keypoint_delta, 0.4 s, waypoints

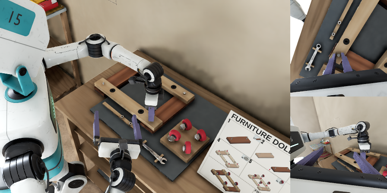R -100 821 674, -15 7 99, 95 29 13, 128. L 37 995 825, 0 100 0, 12 0 99, 22. Base. Camera 1076, 1 73 69, 100 -1 0

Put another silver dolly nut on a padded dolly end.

L477482508494499499508499499 B500500500
